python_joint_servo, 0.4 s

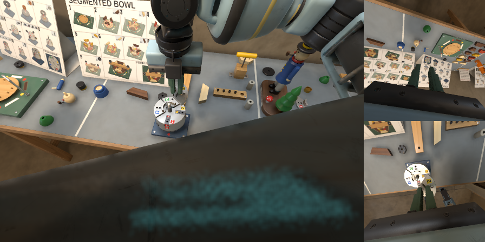R joints 104 27 -81 112 94 -98 -76, 389 -78 219, -1 0 -100, -33 -95 0, 8. L joints 147 77 -118 122 82 -72 25, 467 380 315, 57 -1 -82, 30 94 19, 21. Torso joints 493. Base. Head -15 60. Camera 110 -18 540, 48 -13 -87, -26 -97 0
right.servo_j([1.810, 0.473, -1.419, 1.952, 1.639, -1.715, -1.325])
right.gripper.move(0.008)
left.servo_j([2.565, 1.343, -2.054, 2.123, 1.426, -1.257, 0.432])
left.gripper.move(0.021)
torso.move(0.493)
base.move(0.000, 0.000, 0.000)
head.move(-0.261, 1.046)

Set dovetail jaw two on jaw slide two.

right.servo_j([1.811, 0.470, -1.419, 1.951, 1.640, -1.717, -1.323])
right.gripper.move(0.000)
left.servo_j([2.566, 1.347, -2.054, 2.125, 1.425, -1.256, 0.430])
base.move(0.000, -0.002, -0.079)
